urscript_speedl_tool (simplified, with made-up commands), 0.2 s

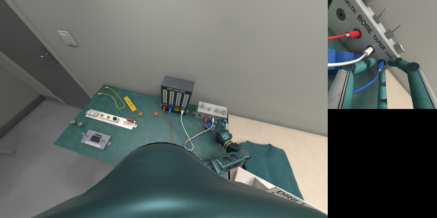R 398 691 341, 22 19 96, 92 -36 -14, 35, tips 0 -28 153, 21 12 153, -21 12 152. Base. Camera 1552, 0 83 55, 100 0 0

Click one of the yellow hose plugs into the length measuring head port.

speedl(in_tool([0.043, 0.009, -0.054, 0.30, -0.62, -0.02]), a=5)
rq_move(199)
set_thumb([0.000, 0.024, -0.001])
set_index([-0.001, -0.005, 0.000])
set_middle([0.000, 0.000, 0.000])
set_base([0.000, 0.000, 0.00])
